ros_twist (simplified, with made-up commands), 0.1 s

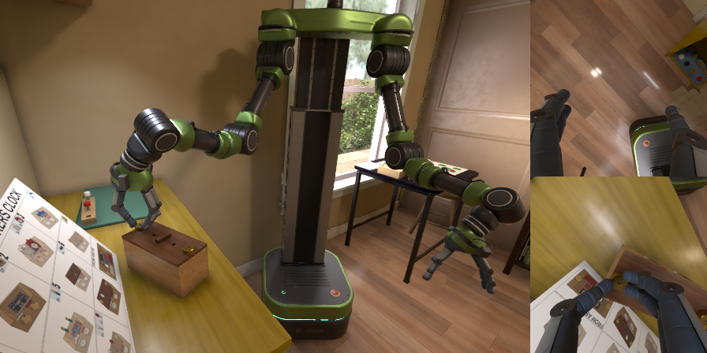R 613 -566 934, 1 1 -100, -2 100 1, 14, tips 0 -16 145, 12 15 146, -12 15 146. L 613 282 766, 22 -6 -97, -25 -97 0, 126, tips 0 75 145, 12 -74 147, -12 -74 147. Base. Camera 1159 -273 1258, -94 2 -34, 1 100 3

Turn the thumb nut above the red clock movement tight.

right_twist: {linear: {x: -0.004, y: 0.001, z: 0.002}, angular: {x: 0.00, y: 0.01, z: -2.07}}
right_gripper: {position: 0.014}
right_thumb: {thumb_x: 0.000, thumb_y: 0.000, thumb_z: 0.000}
right_index: {index_x: 0.000, index_y: 0.000, index_z: 0.000}
right_middle: {middle_x: 0.000, middle_y: 0.000, middle_z: 0.000}
left_twist: {linear: {x: 0.000, y: 0.000, z: 0.000}, angular: {x: 0.00, y: 0.00, z: 0.00}}
left_gripper: {position: 0.126}
left_thumb: {thumb_x: 0.000, thumb_y: 0.000, thumb_z: 0.000}
left_index: {index_x: 0.000, index_y: 0.000, index_z: 0.000}
left_middle: {middle_x: 0.000, middle_y: 0.000, middle_z: 0.000}
cmd_vel: {linear: {x: 0.000, y: 0.000}, angular: {z: 0.00}}
